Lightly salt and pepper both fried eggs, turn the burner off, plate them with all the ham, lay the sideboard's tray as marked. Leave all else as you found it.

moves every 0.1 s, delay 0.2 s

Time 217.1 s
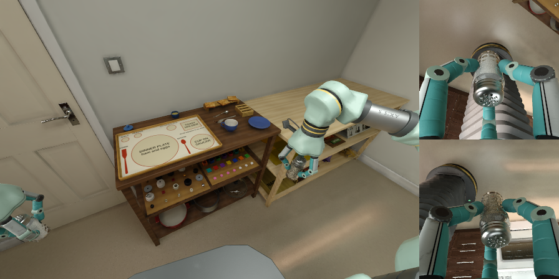C540 R570604338500600500599500484032t500483645i522516646m478517646e627553298 L388608294500600500508500600033t500523646i521488646m478487646e357548228 E485540

L525526562
L525526562
Rm521492490 L525526562
L525526562
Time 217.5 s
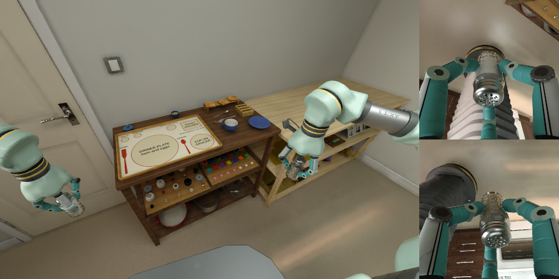C540 R570604338500600500599500484032t500483645i522516646m478517646e627553298 L395616311500600500508500600033t500523646i521488646m478487646e362550249 E485540

L524526562501501500500
L524526562
Rt500507497 L523525561
L522523556
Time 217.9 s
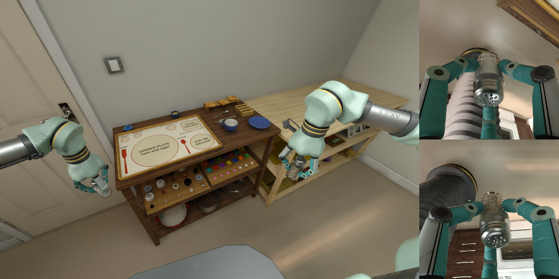C540 R570604338500600500599500484032t500483645i522516646m478517646e627553298 L404627335500600500508500600033t500523646i521488646m478487646e372555270 E485540

L519520550
L514514537
L509509524
L505503511
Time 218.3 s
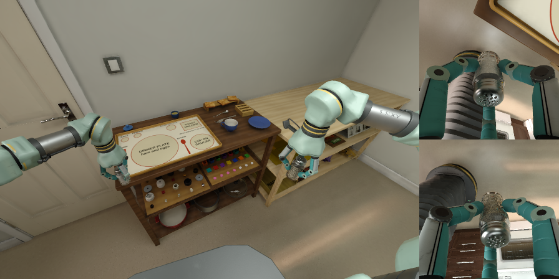C541 R570604337500600500599500484032t500483645i522516646m478516646e627553297 L412635354500600500508500600033t500523646i521488646m478487646e388561286 E485540

hold
L499499500
hold
hold
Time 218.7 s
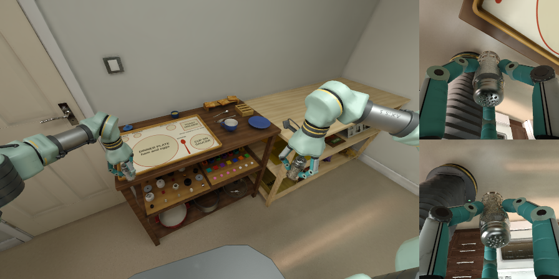C541 R570604337500600500599500484032t500483645i522516646m478516646e627553297 L413637359500600500508500600033t500523646i521488646m478487646e395563291 E485540

L500498498
B501500500
B505499501
B512498503
B519497505
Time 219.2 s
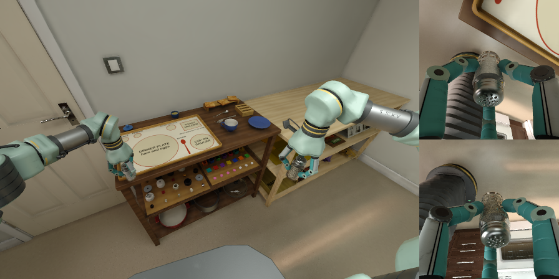C541 R570604338500600500599500484032t500483645i522516646m478516646e627553297 L413637359500600500508500600033t500523646i521488646m478487646e395563292 E485540

B525496507
B531494509
B536493510
B541493511
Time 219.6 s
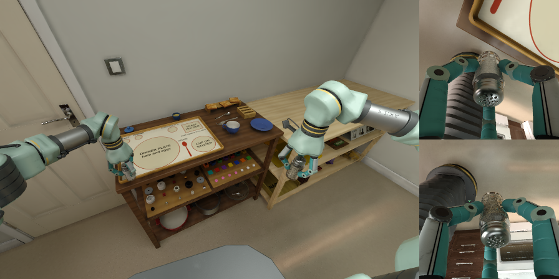C540 R570604339500600500599500484032t500483645i522516646m477516646e627553299 L413637360500600501508499600033t500523646i521488646m478487646e395563293 E485540

B545493512
B549492514
B551491514
B554491515
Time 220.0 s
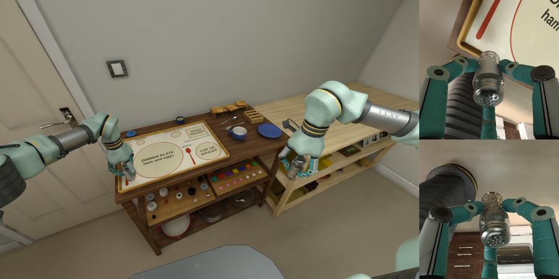C540 R570604338500600500599500484032t500483645i522516646m477516646e627553298 L413637359500600500508500600033t500523646i521488646m478487646e395563292 E485540

B556491515
B557491516
B556491515
B556491515
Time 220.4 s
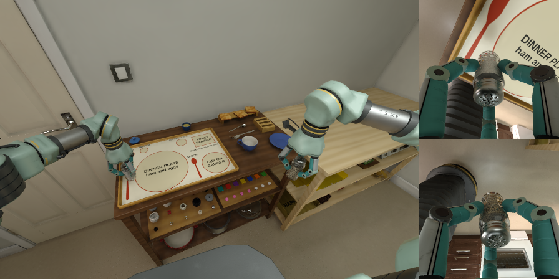C540 R570604338500600500599500484032t500483645i522516646m477516646e627553298 L413637359500600500508500600033t500523646i521488646m478487646e395563292 E485540

B554491515
B552491514
B549492513
B546493512
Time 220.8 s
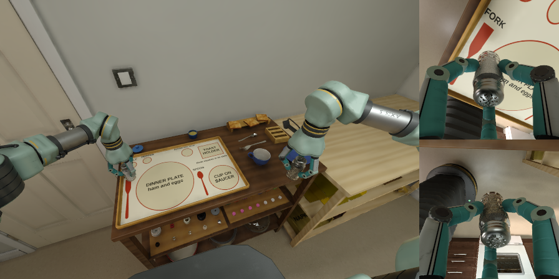C541 R570604337500600500599500484032t500483645i522516646m478516646e627553297 L413637359500600500508500600033t500523646i521488646m478487646e395563291 E485540

B541493512
B536494510
B530495508
B525496507
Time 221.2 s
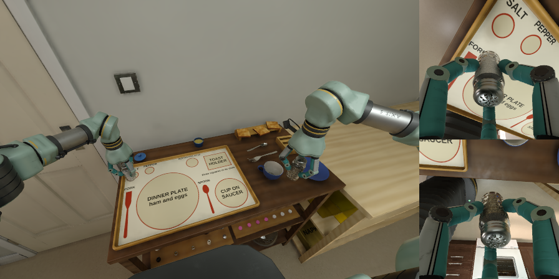C541 R570604337500600500599500484032t500483645i522516646m478516646e627553296 L413637359500600500508500600033t500523646i521488646m478487646e394563291 E485540

B519496505
B512497504
B506499501
hold
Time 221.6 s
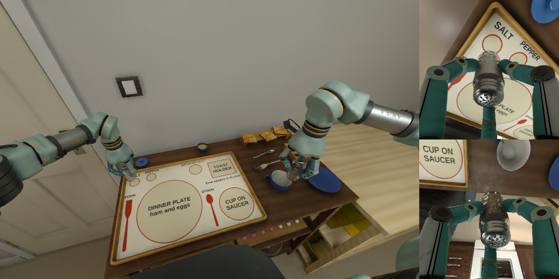C541 R570604337500600500599500484032t500483645i522516646m478516646e628553296 L413637358500600500508500600033t500523646i521488646m478487646e394563290 E485540

hold
hold
hold
Lt501487495i481509491m518509492
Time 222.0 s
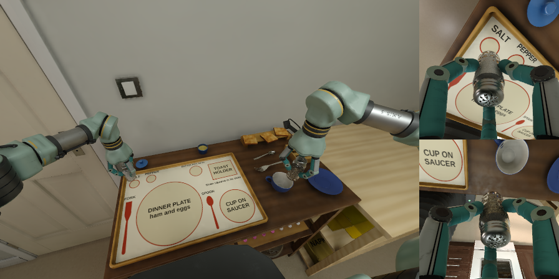C541 R570604337500600500599500484032t500483645i522516646m478516646e627553297 L413637359500600500508500600033t500523646i521488646m478487646e394563291 E485540

hold
hold
hold
hold
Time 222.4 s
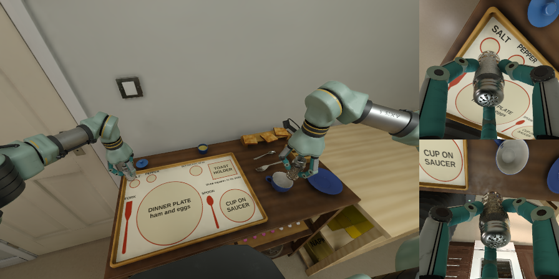C541 R570604338500600500599500484032t500483645i522516646m478516646e627553297 L413637359500600500508500600033t500523646i521487646m478487646e395563292 E485540

R499498498 L499501498
L499506499
L498513501
L498519501
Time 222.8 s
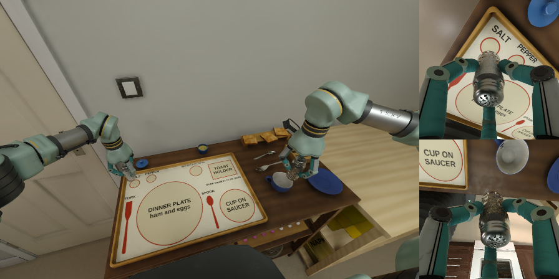C541 R570604337500600500599500484032t500483645i522516646m478516646e627553297 L413637359500600500508500600033t500523646i521487646m478487646e395563292 E485540

L498522501
L498522500
L498518499
L499512498
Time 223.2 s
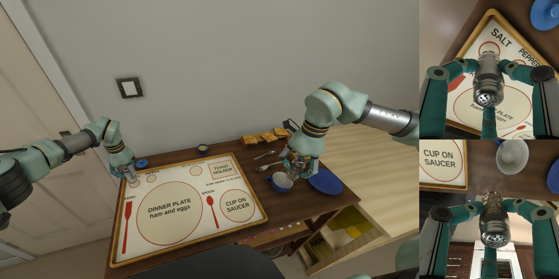C541 R570604338500600500599500484032t500483645i522516646m478516646e627553297 L413642360500600500509500600033t500523646i521487646m478487646e397567292 E485540

L500507498
L500503498
hold
hold
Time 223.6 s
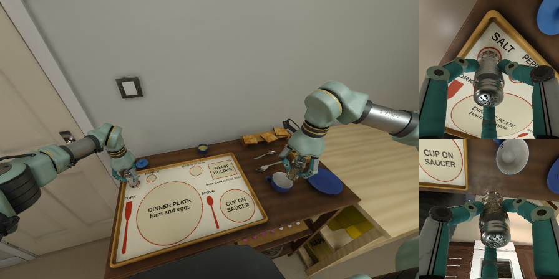C541 R570604338500600500599500484032t500483645i522516646m478516646e627553297 L413649360500600500508500600033t500523646i521487646m478487646e398570293 E485540

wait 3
L499498498
hold
L498498497m519508491
hold
Rt501507497 L499498498
Rt501507497
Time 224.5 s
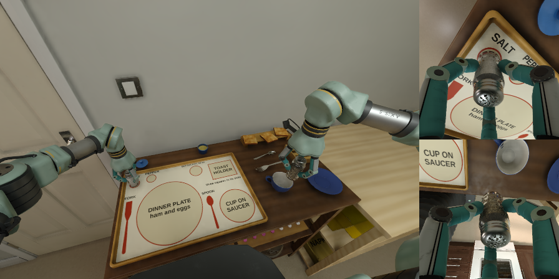C541 R570604338500600500599500484032t500483645i522516646m478516646e627553297 L412649360500600500508500600033t500523646i521487646m478487646e398571293 E485540

Rt501507497
R499498499t501507497m521493491 Lt501491496i486508493m514507494
R497501502500502500500t501507497 Lt500497499i495503498m505502498
R494505507500504500500t501507497 Lt500501500i501500500m499500500
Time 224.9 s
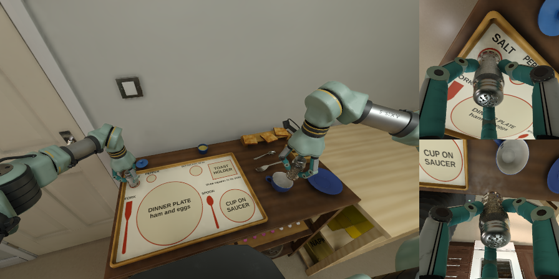C541 R570604338500600500599500484032t500483645i522516646m477516646e627553297 L412649360500600500508500600033t500523646i521487646m478487646e398571293 E485540

R488514516500508500500t501507497 Lt500502500i501499500m498499500
R482521525500512500500t501507497 L499497498t500503500i502498500m498498500
R477529534500516500500t501507497 L500493498t500504500i503498500m497498500
R473534540500519500500t501507497 L500487498t500508500i507496500m494496500
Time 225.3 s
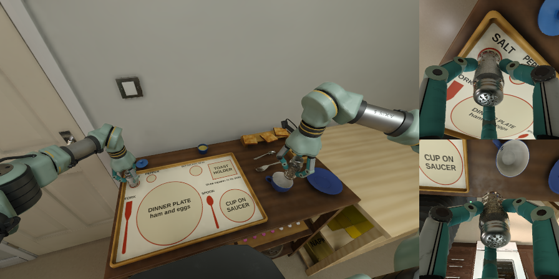C541 R568606340500600500598500480032t500483645i522516646m477516646e626554300 L412649360500600500508500600037t500525646i523487647m476486646e398571293 E485540

R471537543500520500500t501507497 L499477498t500507500i506497500m495498500
R470537544501521500500t501507497 L499468497t500505500
R470537544501521499500t501507497 L497460492
R471536543501521499500t501507497 L495455486
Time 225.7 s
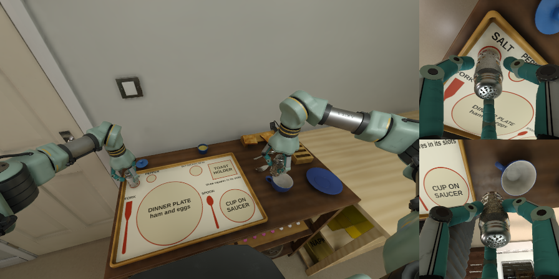C541 R561616351500600499593500464032t500483645i522516646m477516646e616559310 L412647360500600500508500600047t500531646i527484647m472483646e397569292 E485540

R473534540501519500500t501507497 L490455473t500501500
R476530535501517500500t501507497 L485457461
R482522526501513500500t501507497 L479464446
R487514517501508500500t501507497 L475472436
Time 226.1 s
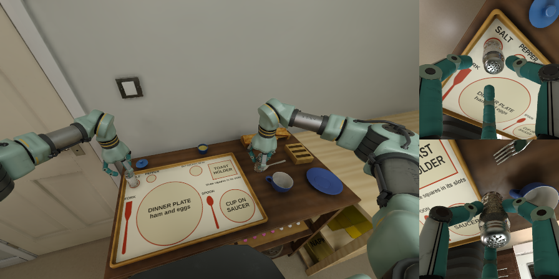C541 R551630367501600499580499440032t500483645i522516646m477516646e603566321 L411632356500600501508499600053t500535646i530482647m470483646e391560289 E485540

R493506508501504500500t501507497 L473481429
Rt501507497 L472487425
Rt501507497 L472490424
Rt501507497 L471491424
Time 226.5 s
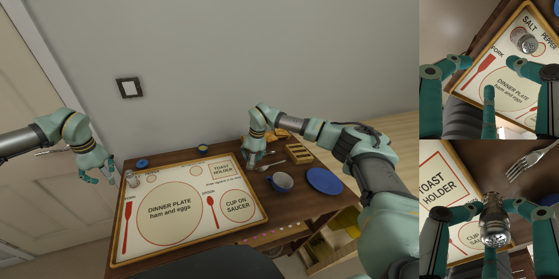C541 R546637375500600499572499431032t500483645i522516646m477516646e595570325 L404622338500600501508499600053t500535646i530482647m470483646e375552273 E485540

Rt501507497 L471492425
Rt501507497 L471492425
Rt501507497 L472492425
Rt501507497 L472491426
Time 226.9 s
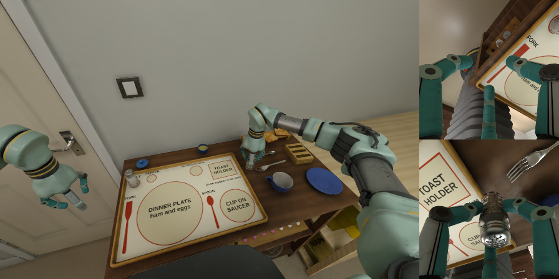C541 R546637376500600500572499431032t500483645i522516646m477516646e595571326 L394619313500600501508499600053t500535646i530482647m470483646e362551250 E485540

Rt501507497 L474492431
Rt501507497 L478493438
Rt501507497 L484494453
Rt501507497 L489496469499500500500
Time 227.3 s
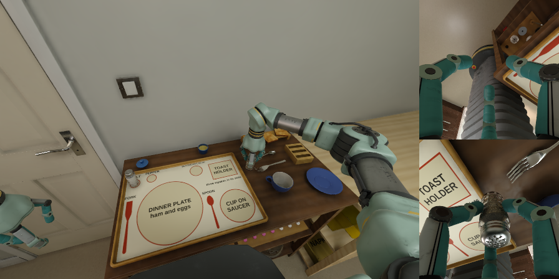C540 R546637376500600500572499431032t500483645i522516646m477516646e595571326 L385617289500600501508499600053t500535646i530482647m470483646e356552223 E485540

Rt501507497 L494497484
Rt501507497
Rt501507497
R501498499t501507497
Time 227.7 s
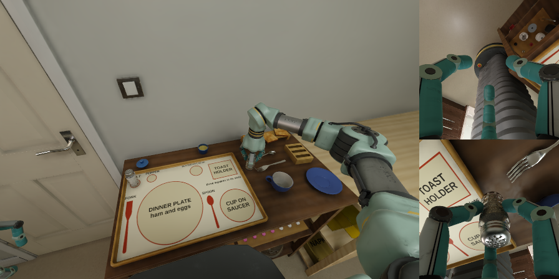C540 R546637376501600500572499431032t500483645i522516646m477516646e595571326 L380616277500600501508499600053t500535646i530482647m470483646e356553210 E485540

Rt501507497
Rt501507497
Rt501507497
Rt501507497
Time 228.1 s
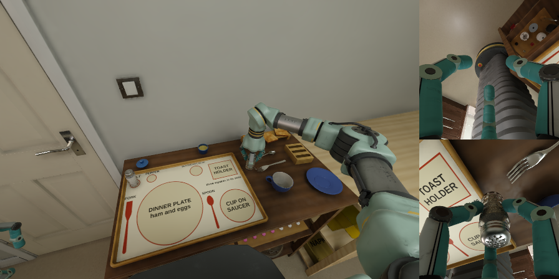C540 R546637376501600500572499431032t500483645i522516646m477516646e595571326 L380616276500600500508500600053t500535646i530482647m470483646e356553209 E485540

Rt501507497 L502499500
Rt501507497
Rt501507497
Rt501507497
Rt501507497
